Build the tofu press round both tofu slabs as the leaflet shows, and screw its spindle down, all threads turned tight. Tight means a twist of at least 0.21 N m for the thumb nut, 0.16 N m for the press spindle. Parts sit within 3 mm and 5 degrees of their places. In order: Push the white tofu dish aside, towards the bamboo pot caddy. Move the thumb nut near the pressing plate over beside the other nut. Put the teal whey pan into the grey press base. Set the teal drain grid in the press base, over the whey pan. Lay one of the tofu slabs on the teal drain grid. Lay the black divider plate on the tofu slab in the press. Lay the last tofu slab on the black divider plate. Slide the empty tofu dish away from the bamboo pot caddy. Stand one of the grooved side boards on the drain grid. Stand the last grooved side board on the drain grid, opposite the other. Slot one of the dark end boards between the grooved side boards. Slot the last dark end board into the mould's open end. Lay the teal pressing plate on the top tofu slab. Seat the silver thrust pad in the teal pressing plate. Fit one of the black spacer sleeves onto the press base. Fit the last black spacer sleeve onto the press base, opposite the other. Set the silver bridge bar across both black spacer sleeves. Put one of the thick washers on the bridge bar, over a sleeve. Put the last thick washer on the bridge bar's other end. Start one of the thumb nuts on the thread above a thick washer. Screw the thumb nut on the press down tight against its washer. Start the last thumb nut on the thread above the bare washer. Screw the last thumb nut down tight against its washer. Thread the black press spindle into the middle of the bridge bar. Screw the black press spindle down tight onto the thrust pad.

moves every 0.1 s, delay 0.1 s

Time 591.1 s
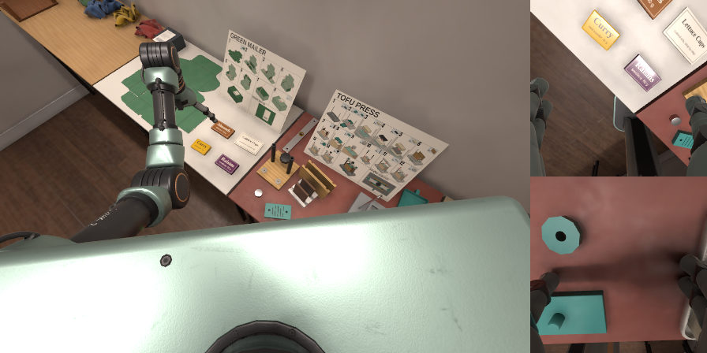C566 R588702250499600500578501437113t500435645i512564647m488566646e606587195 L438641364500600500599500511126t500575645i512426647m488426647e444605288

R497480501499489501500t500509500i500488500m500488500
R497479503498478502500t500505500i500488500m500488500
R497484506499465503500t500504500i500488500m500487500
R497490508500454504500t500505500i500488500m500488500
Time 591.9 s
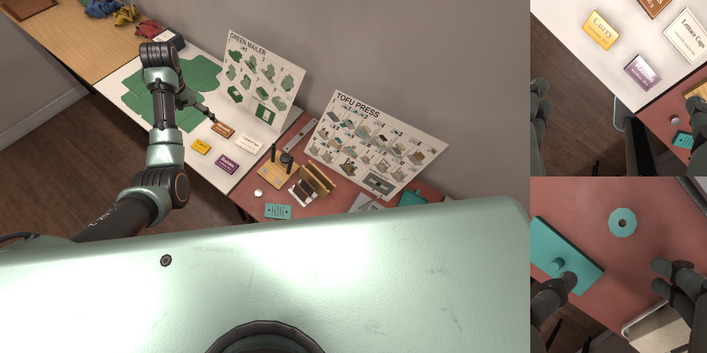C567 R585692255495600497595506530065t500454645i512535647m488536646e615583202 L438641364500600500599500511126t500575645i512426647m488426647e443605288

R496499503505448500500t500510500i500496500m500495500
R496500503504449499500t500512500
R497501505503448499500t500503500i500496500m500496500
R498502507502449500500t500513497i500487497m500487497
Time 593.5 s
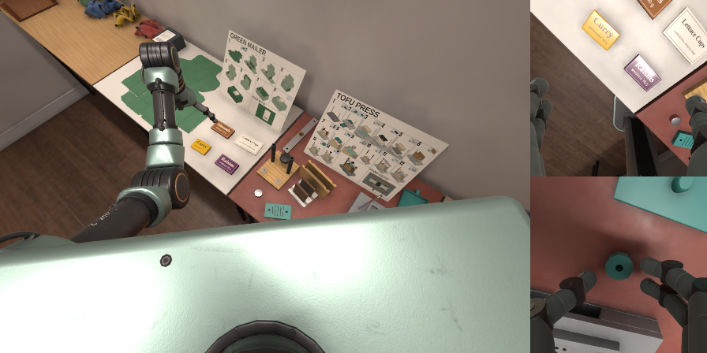C566 R585696266500600500404500529042t500470645i512528646m488529646e607594203 L438641364500600500599500511126t500575645i512426647m488426647e444605288

hold
R500503498
R500506498
R500509499
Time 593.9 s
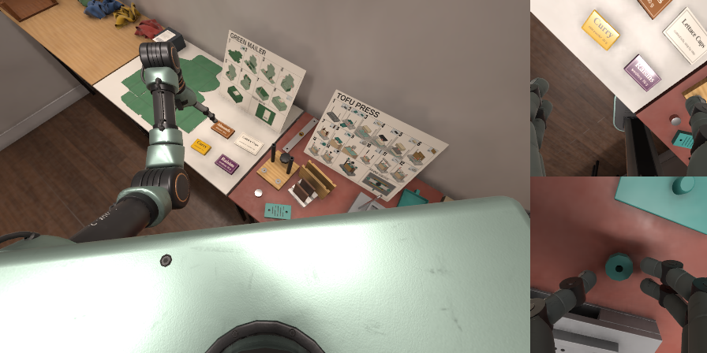C567 R586698265500600500404500530042t500470645i512528646m488529646e606595203 L438641364500600500599500511126t500575645i512426647m488426647e444605288

R500511499
R500510499
R500506498
R499503499
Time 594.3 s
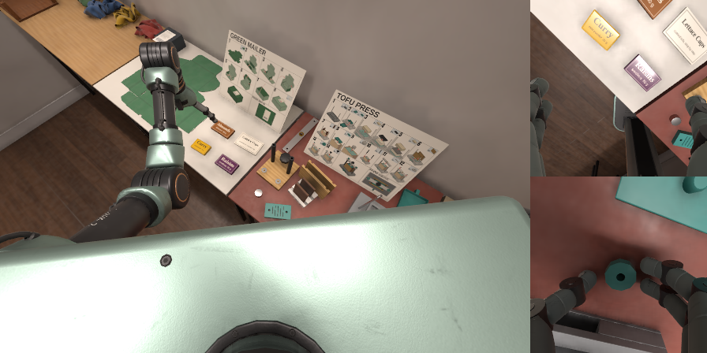C566 R586702266500600500404500529042t500470645i512528646m488529646e603598203 L438641364500600500599500511126t500575645i512426647m488426647e444605288

hold
hold
hold
Rt500505500i500496500m500495500
hold
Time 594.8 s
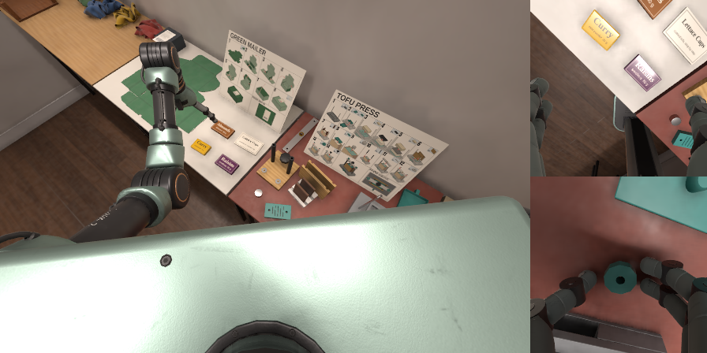C566 R586703266500600500404500530041t500470645i512528646m488528647e602598203 L438641364500600500599500511126t500575645i512426647m488426647e444605288

Rm500495500
Rt500505500i500496500m500495500
Rt500505500i500496500m500495500
Rm500495500
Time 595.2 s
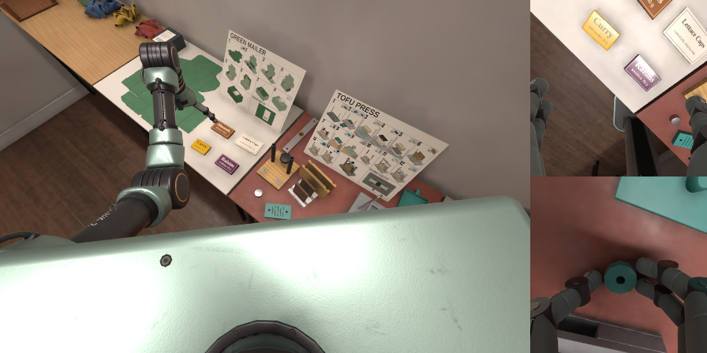C566 R586703266500600500404500530029t500477645i512523646m488522647e602598203 L438641364500600500599500511126t500575645i512426647m488426647e444605288

Rt500505500i500496500m500495500
Rt500499500i500496500m500501500
Rt500499500m500501500
Rt500503499i500499500m500497499
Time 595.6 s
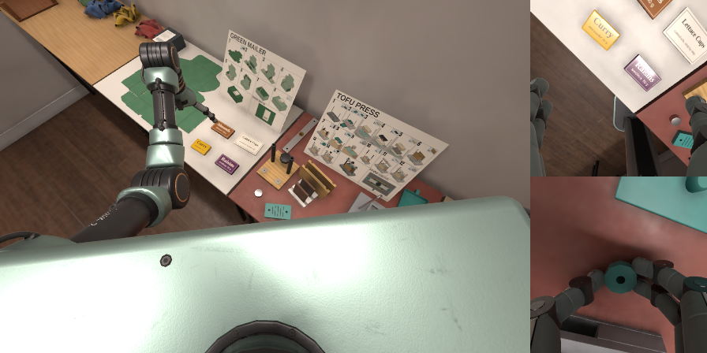C566 R586702266500600500404500530027t500477646i512520646m488521647e603598203 L438641364500600500599500511126t500575645i512426647m488426647e444605288

Rt500509497i500498499m500493498
Rt500511497i500497499m500492498
Rt500509497i500496498
Ri500495498
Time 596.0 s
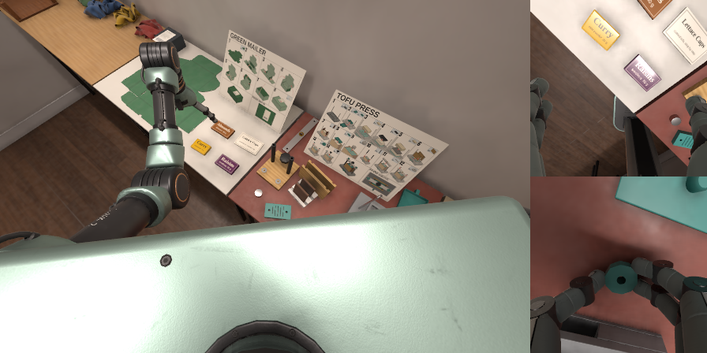C566 R586703265500600500404500530024t500480645i512520646m488521647e602598203 L438641364500600500599500511126t500575645i512426647m488426647e444605288

Rm500492498
hold
Ri500495499
R500495499
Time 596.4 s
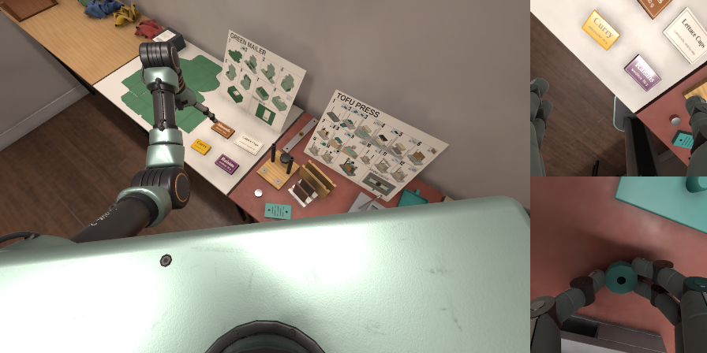C566 R586703265500600500404500530024t500480645i512520646m488520647e602598203 L438641364500600500599500511126t500575645i512426647m488426647e444605288

R500488499t500508498i500494499
R492486505501497500500t500509497m500491497
R479488516501492501500i500494498
R468492528500489501500
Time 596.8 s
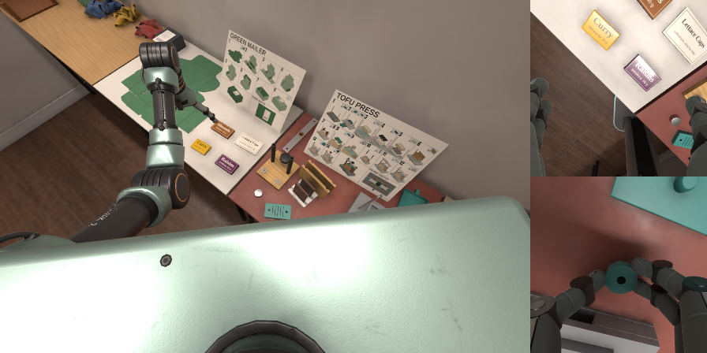C566 R582698269499600501403499524023t500480645i512520646m488520647e601599203 L438641364500600500599500511126t500575645i512426647m488426647e443605288

R462496536499489500500
R463500534500490500500
R471504526500492500500i500494498
R482506516501494500500t500510496m500491497
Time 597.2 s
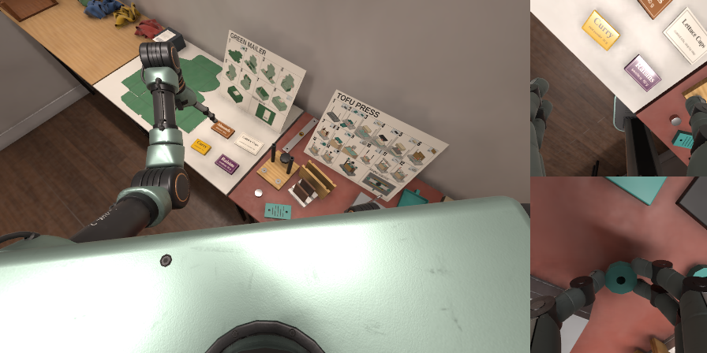C567 R568698282499600500400499510023t500480645i512520646m488520647e582613208 L438641364500600500599500511126t500575645i512426647m488426647e444605288

R492505507501495500500
R498502501500497500500
hold
R500500499
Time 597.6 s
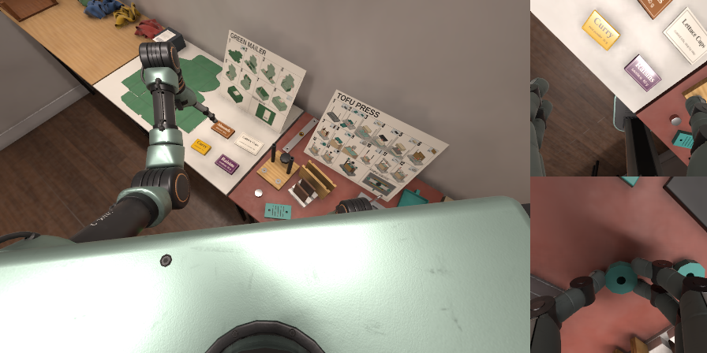C566 R565699285499600500400499505023t500480645i512520646m488520647e578615210 L438641364500600500599500511126t500575645i512426647m488426647e444605288

hold
hold
hold
hold
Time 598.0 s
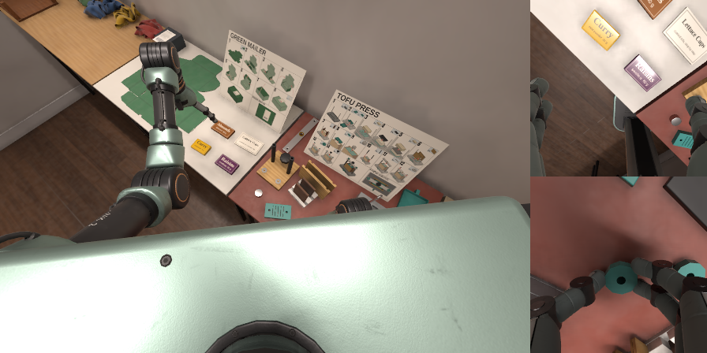C567 R565700285499600500400499505023t500480645i512520646m488520647e578616210 L438641364500600500599500511126t500575645i512426647m488426647e444605288

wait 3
R500499499
hold
hold
R501501498
R501503498501499501500
R501505499
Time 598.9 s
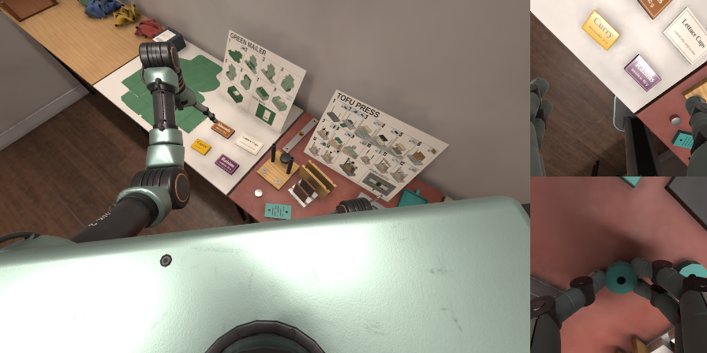C567 R566700285498600500400498504023t500480645i512520646m488520647e579615210 L438641364500600500599500511126t500575645i512426647m488426647e444605288

R500505500501500500500
R499504500
R499503499
hold
